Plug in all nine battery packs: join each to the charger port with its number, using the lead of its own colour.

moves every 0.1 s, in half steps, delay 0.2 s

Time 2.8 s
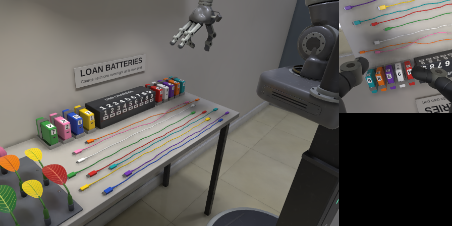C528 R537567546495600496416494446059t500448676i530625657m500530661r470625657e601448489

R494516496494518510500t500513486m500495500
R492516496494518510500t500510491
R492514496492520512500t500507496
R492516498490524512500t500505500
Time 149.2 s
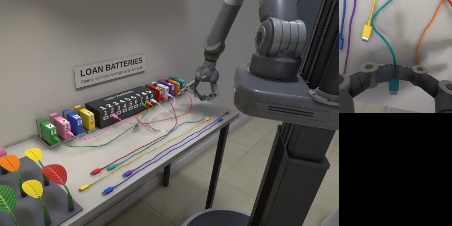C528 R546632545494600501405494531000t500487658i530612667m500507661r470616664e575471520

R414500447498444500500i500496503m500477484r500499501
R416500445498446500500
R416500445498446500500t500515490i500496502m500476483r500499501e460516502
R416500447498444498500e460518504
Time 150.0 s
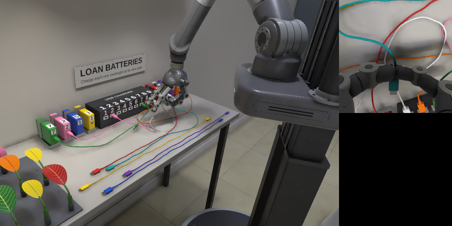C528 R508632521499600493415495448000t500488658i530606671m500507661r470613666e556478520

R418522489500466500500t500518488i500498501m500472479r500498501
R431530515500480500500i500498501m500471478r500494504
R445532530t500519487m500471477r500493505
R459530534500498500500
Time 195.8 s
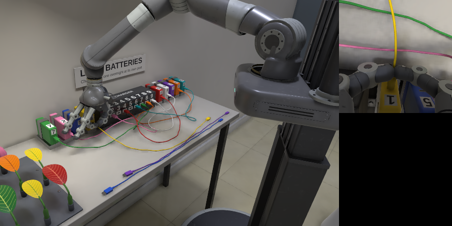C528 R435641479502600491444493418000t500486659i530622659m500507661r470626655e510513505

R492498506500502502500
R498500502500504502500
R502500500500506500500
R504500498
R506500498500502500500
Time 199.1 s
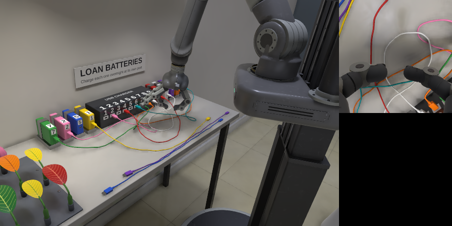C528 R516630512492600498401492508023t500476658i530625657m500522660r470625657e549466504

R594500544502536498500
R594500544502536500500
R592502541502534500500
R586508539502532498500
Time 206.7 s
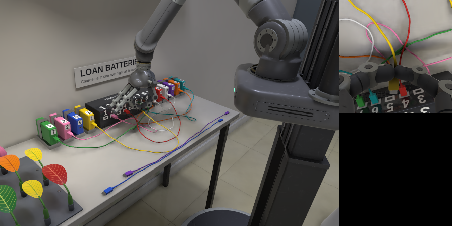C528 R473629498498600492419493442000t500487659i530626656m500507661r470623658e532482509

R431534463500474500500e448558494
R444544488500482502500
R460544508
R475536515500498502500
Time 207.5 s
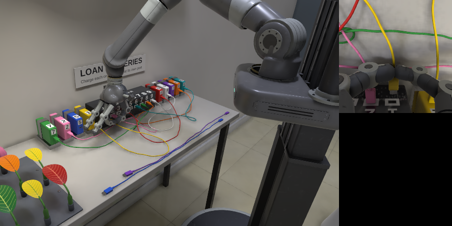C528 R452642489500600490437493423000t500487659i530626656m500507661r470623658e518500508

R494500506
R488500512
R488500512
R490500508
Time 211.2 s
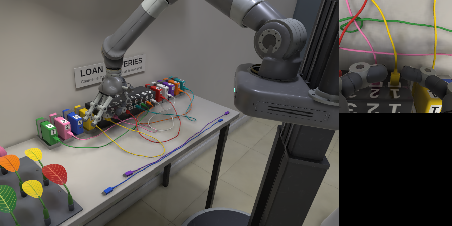C528 R454631492500600491436493423017t500478657i530625657m500518660r470623658e523492509

R596500542500534500500
R596500544500536500500
R598500544500536500500
R598500544500534500500
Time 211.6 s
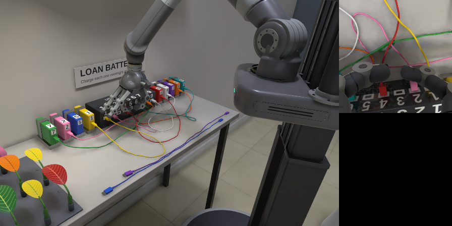C528 R474629501497600492419493442014t500480658i530625657m500517660r470623658e535481511

R596500544500534500500
R596500546500534500500
R598500546502534498500
R598502544502534498500e548478506
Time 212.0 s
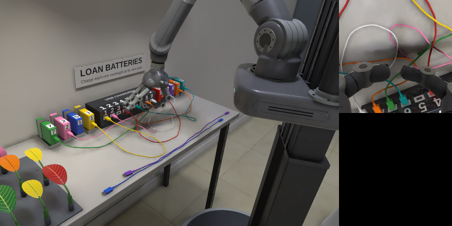C528 R496629511494600494407492465014t500480658i530625657m500517660r470623658e547473512

R596500542500534500500
R596500544500536500500
R598500546502536498500
R596502542502534498500
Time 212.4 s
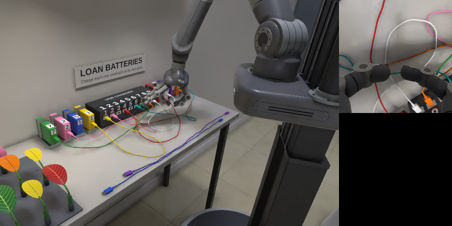C528 R517629521492600496401492492014t500480658i530625657m500517660r470623658e558469513

R596500542502534498500
R598500544502534498500
R598500544502534500500
R596500544500534500500
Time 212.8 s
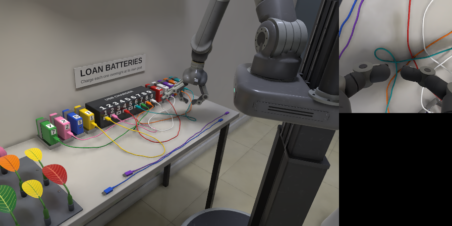C528 R539630531493600499402493518014t500480658i530625657m500517660r470623658e570467515

R598500546500534498500
R598500546502534498500
R596500542502536498500
R596500542502536498500
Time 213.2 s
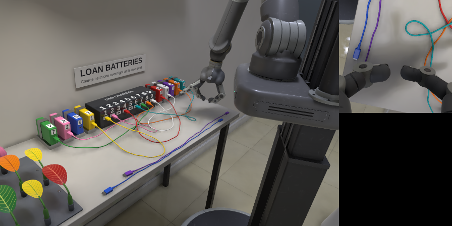C528 R560630541493600502410493543014t500480658i530625657m500517660r470623658e585467516

R592506543502532500500
R579516537502528500500
R553528524500518498500
R524532511500508498500
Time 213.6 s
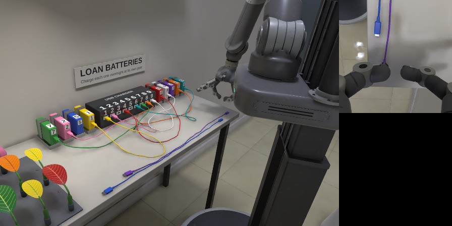C528 R580631550494600504424492564014t500480658i530625657m500517660r470623658e598469517

R506522504
hold
hold
hold
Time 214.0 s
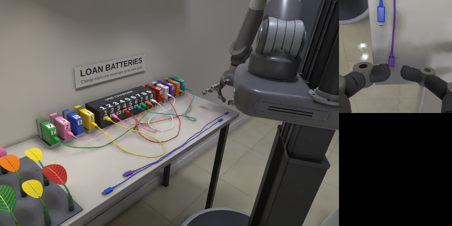C528 R583636552495600504426493567014t500480658i530625657m500517660r470623658e599473521

R500514500500502500500t500496500m500504500
R500530502
R500544502500502500500
R500552502
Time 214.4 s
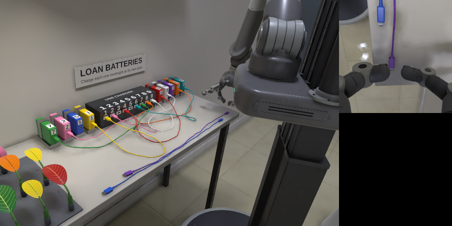C528 R583639552495600504427493568019t500478658i530625657m500520660r470623658e598475523

R500550500
R502540500
R500530498
R500522500
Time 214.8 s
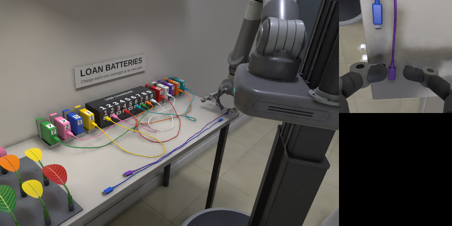C528 R583650552495600504427493568021t500477658i530625657m500521660r470623658e595484529

R500514500
R500504500
hold
hold
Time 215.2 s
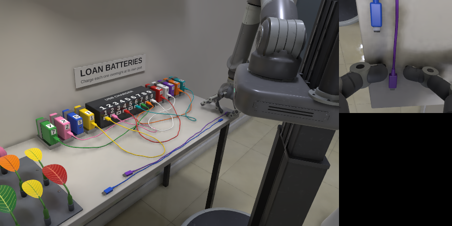C528 R583653552495600504427493568021t500477657i530625657m500521660r470623658e594487531

Rt500506501m500495500r500502498
hold
Rm500495500
Rt500503500m500495500r500502498
Rt500503500m500495500
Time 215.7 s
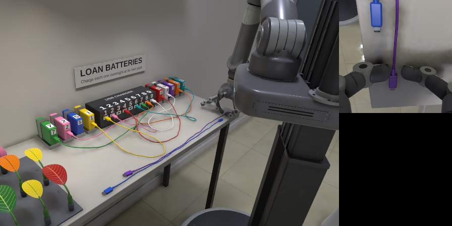C528 R583653552495600504427493568011t500482658i530625657m500517660r470622659e594487531

Rm500495500
Rt500503500m500495499
Rt500504500m500495499
Rm500496500
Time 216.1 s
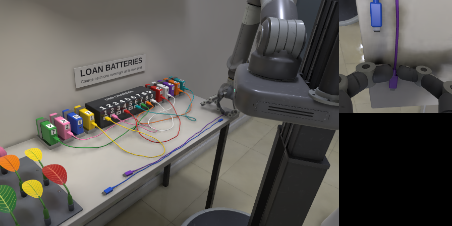C528 R583653552495600504427493568003t500485658i530625657m500511660r470622660e594487531

Rt500504500
Rt500502499i500499501m500495498
Ri500496503m500495497r500501499
R500494500t500502499i500495504m500494497
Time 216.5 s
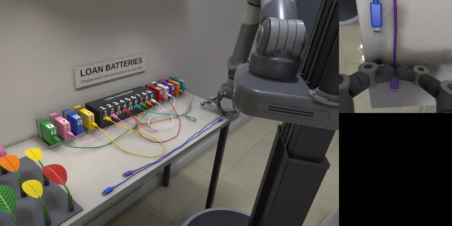C528 R583653552495600504427493568000t500487658i530625657m500508660r470622660e594487531

R500482500t500503498i500495504r500500499
R500464500i500497503m500493496r500500499
R500450500t500504498i500497503r500501499
R500442500t500505497i500497503m500492495r500502498
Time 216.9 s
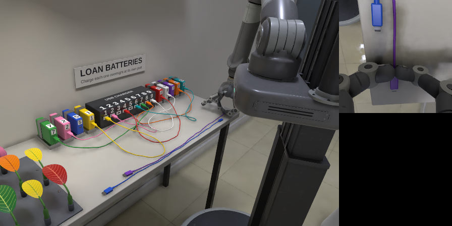C528 R583649552495600505427493568000t500487658i530619661m500508660r470617663e595483529

R500438500i500498501m500491495
R500442500t500506497i500501499m500490494
R500456500
R500474500t500507496i500504497m500489493r500504497
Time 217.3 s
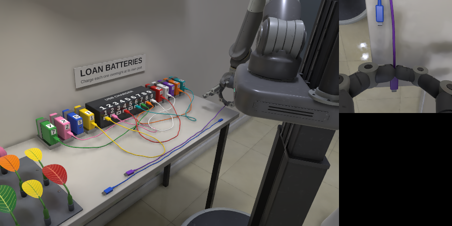C528 R583636552495600505427493568000t500487658i530615665m500508660r470615665e598473520

R500490500
Rt500508496i500502498m500487493r500503497
hold
R500500500t500509495m500486491r500500499
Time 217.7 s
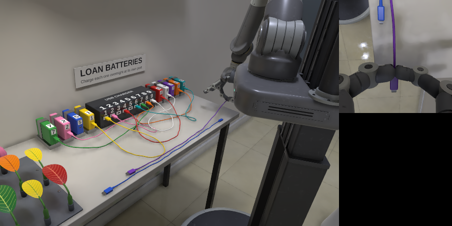C528 R583632552495600505427493568000t500487658i530618663m500508660r470617663e600470518

Ri500504497m500485490r500503498
Ri500509492r500509492
hold
hold
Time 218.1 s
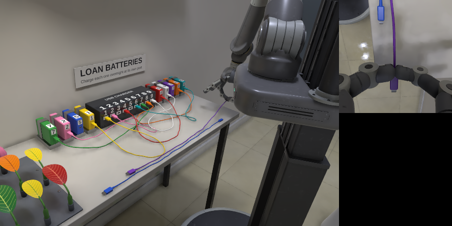C528 R583632552495600504427493568000t500488658i530620661m500508661r470620661e600470518

Ri500504496r500505495
hold
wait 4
R490500502500490500500
R478500507500478500500
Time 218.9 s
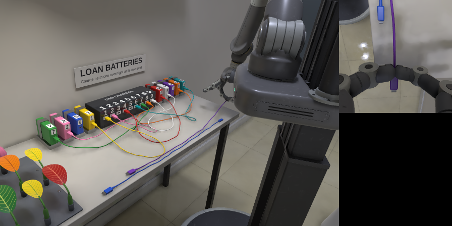C528 R583632552495600504427493568000t500488658i530622659m500508661r470622659e600470518

R466500511500466500500e510510506
R458500514498456500500e514514509
R455498516498450502500
R449500516498448502500
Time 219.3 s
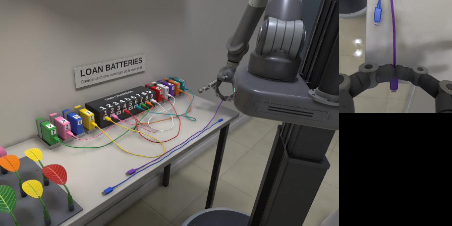C528 R577632554494600502413493548000t500488658i530622659m500508661r470622659e601472519

R449500516498448500500
R447500516498448500500
R449500516498446502500
R448500514498446502500
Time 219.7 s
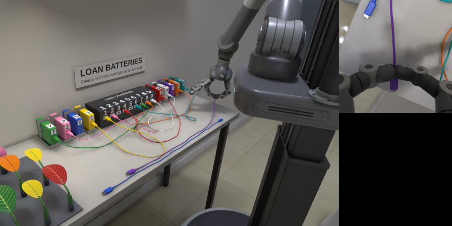C528 R565632558493600498401494510000t500488658i530622659m500508661r470623659e602477523

R451498516500448500500
R449500516500448500500
R448500514498448500500
R451500516498448500500e495536522
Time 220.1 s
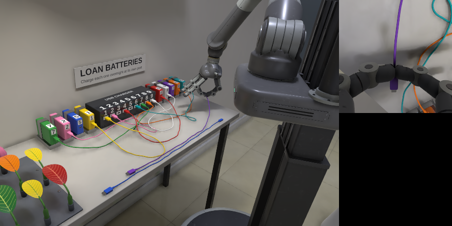C528 R554632561495600494405493469000t500488658i530622659m500508661r470623659e602483527

R449500516498446500500e491538522
R447504518500448498500e481538525
R441512526500458498500
R437522536500470500500
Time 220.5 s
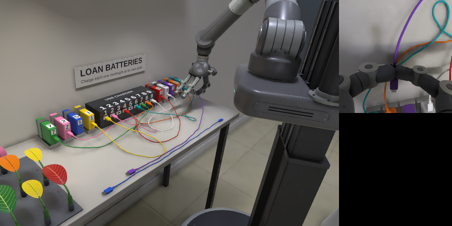C528 R543632565498600491426493434000t500488658i530622659m500508661r470623659e599491533

R443530540500484500500
R451532538500494500500
R461528532
R473522525
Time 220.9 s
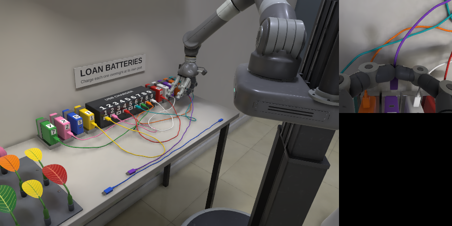C528 R530638573500599490436492423000t500488658i530622659m500508661r470623659e590503539

R486512513
R496502504
hold
hold
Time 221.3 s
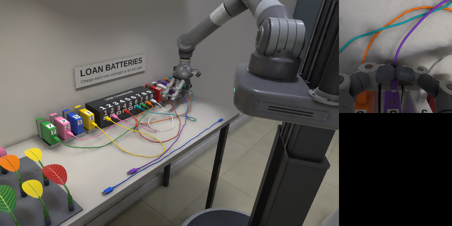C528 R526641576500600490436493423000t500488658i530622659m500508661r470623659e587507540

R492500506
R485500515502498500500
R484500513
R490500508500500500500
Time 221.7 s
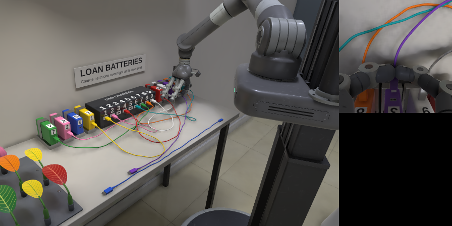C528 R525641578500600491437493423000t500488658i530622659m500508661r470623659e585508540

R492500508
R490500506
R488498506500498500500
R490496506500496500500
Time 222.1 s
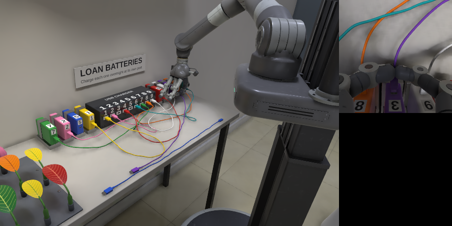C528 R523641580500600491437493423000t500488658i530622659m500508661r470623659e584509541

R486496509500494500500
R482496509500492502500
R484496507502494502500
Rr500505495
